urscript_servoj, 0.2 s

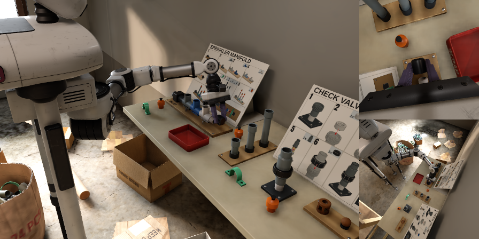R joints -58 89 82 89 71 86 59, 783 46 62, -1 -40 -92, -100 1 0, 32. Torso joints 519. Base. Camera 38 -832 664, 47 75 -47, 85 -52 1
servoj([-1.0140, 1.5500, 1.4289, 1.5528, 1.2376, 1.5026, 1.0363])
rq_move(181)
set_torso([0.519])
set_base([0.000, 0.000, 0.0000])

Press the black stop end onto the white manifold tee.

servoj([-1.0211, 1.5322, 1.4461, 1.5482, 1.2549, 1.4909, 1.0549])
rq_move(204)
set_base([0.000, 0.000, -0.0002])
